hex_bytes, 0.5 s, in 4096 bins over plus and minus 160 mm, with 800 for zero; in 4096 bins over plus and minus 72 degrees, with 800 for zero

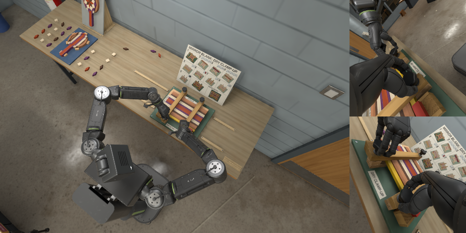R 42 1249 452, 0 100 -1, 11 1 99, 33, tips 11 17 105, 20 62 106, 5 63 106, -8 35 47, -18 35 42. L -81 1248 540, -1 100 1, -74 -1 67, 32, tips 13 -17 105, 21 -63 106, 5 -62 106, -8 -36 47, -18 -35 43. Base. Camera 1355, 0 92 39, 100 0 0

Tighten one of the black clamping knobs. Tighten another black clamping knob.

7F68037FE7FA7F735382880D7C98018038278017FE8237F78017F98427F97F082C7FF8067FC7F780834E81F7F98438027F57E78008017C77F98008138507FE80B837800800800
